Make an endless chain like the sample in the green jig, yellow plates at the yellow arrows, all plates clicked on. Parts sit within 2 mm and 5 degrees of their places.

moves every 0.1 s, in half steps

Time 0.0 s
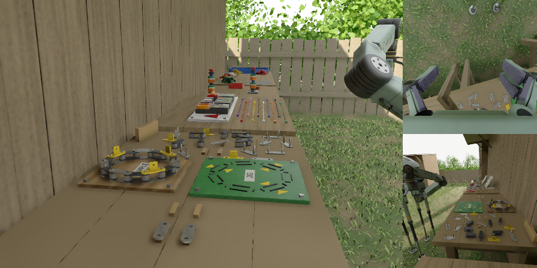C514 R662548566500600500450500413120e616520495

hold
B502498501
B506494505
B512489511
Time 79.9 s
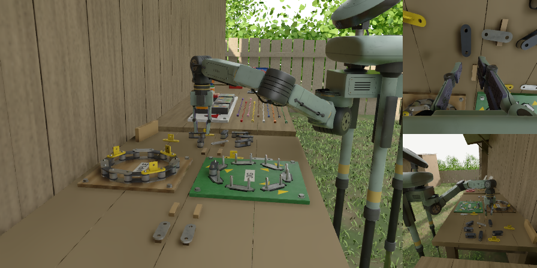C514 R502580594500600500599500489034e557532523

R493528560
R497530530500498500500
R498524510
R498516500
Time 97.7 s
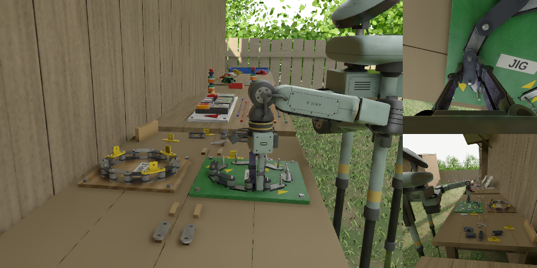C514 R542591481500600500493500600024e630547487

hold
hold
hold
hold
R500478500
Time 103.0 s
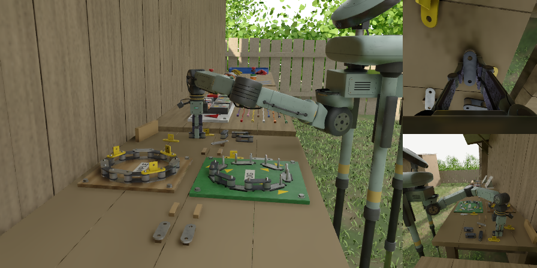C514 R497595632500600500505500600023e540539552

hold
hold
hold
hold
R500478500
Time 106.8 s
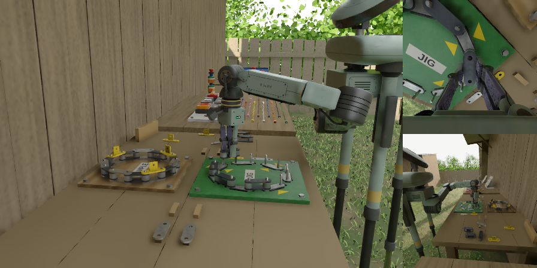C514 R526585532500600500450500587023e604540490

R500526500
R500522500
R500520500
R500514500
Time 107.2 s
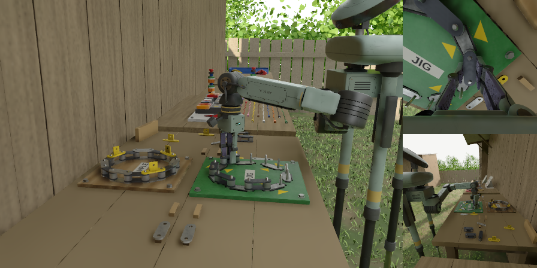C514 R526590532500600500450500587023e604542489

R500508500
R500504500
hold
hold
R500500500500500500500
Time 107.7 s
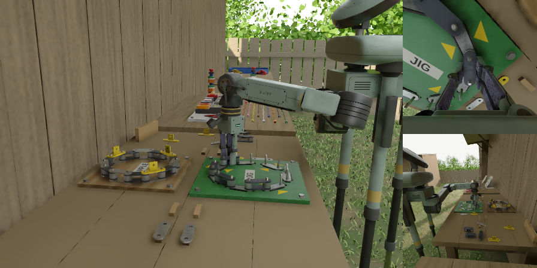C514 R526591532500600500450500587023e604543489

R500500500500500500511
hold
hold
hold
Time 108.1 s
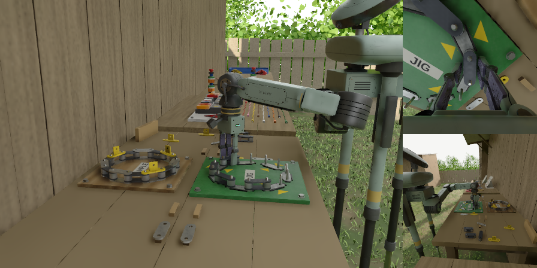C514 R526591532500600500450500587034e604543489

hold
hold
R500480500
R501460504
R508448528500508500500
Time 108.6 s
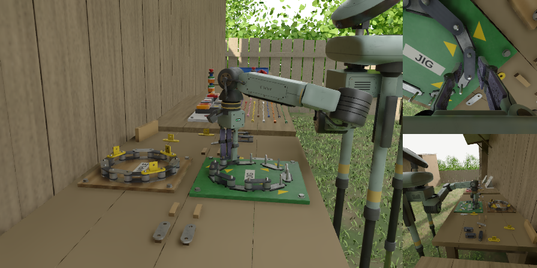C514 R526585533500600500451500587034e604541490

R514448556500518500500
R521466582500524500500
R527488600500526500500
R527498608500526500500
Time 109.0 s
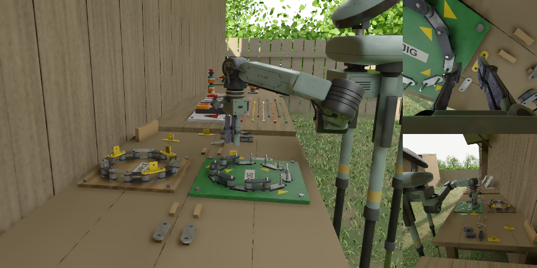C514 R531579552499600500467500594034e599536493

R527500610500526498500
R529500613500526498500e438488529
R527500608502526500500
R529500611502528500500
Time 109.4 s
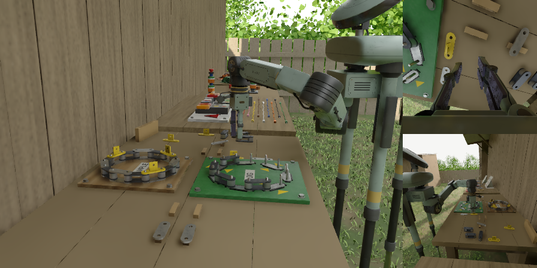C514 R537579576500600499487501599034e586532500

R529500611502526498500e428484550
R527500608502526498500e410510554
R527500610502526500500e408512564
R529502611500526500500e418494576
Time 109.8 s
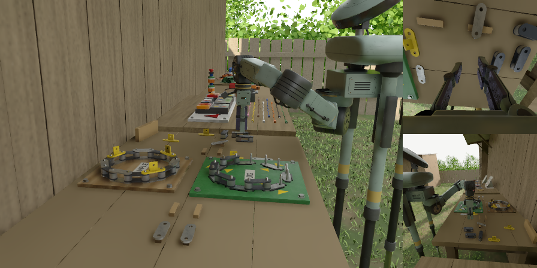C514 R543579600500600500507500600034e568531512

R528506606500526500500e423500581
R522516585502522498500e428526568
R514528558502516498500e449530546
R506528528502508500500e477518522
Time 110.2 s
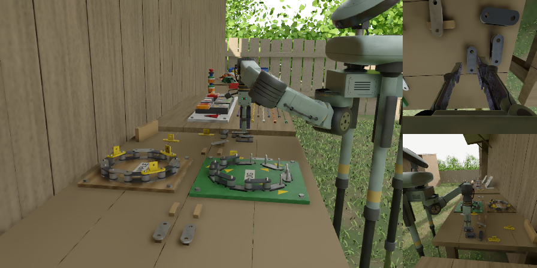C514 R547584617500600499521500598034e554533527

R502522509
R500516500
R498512498
R498506500
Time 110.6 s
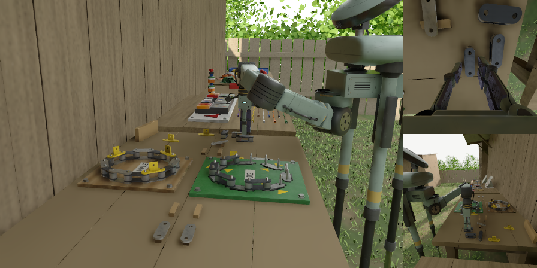C514 R548587617500600500522500598034e553535527

hold
hold
hold
R500514500500498500500
R502528500500496500500
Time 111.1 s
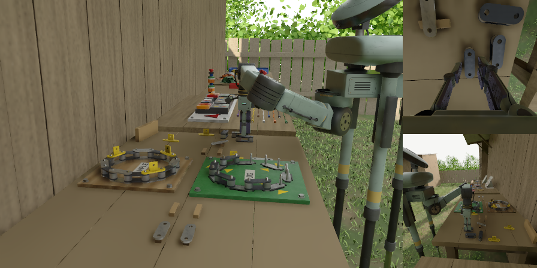C514 R547589617500600500521500598034e552536527

R502536500
R500534500
R500522500
R500510500
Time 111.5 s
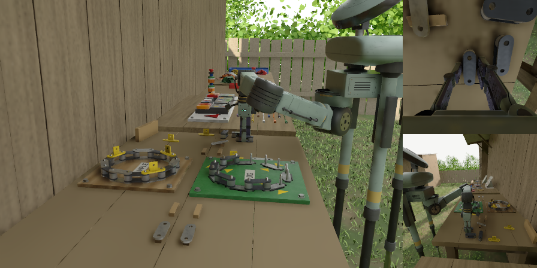C514 R548595617500600500520500598034e552538527

R500504500
hold
R500500500500500500481
hold
